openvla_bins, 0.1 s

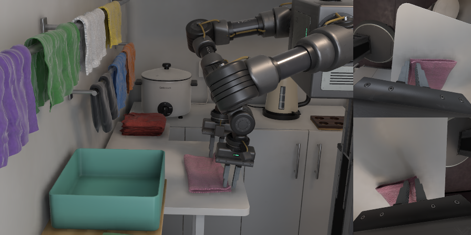R 133 129 1673, -12 97 22, 99 12 2, 16. L 160 198 1452, -12 92 37, -99 -13 -1, 16. Base. Camera 645, 1 -95 -30

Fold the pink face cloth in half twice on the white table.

129 128 127 129 129 124 37 130 128 128 127 129 125 38 128 128 128
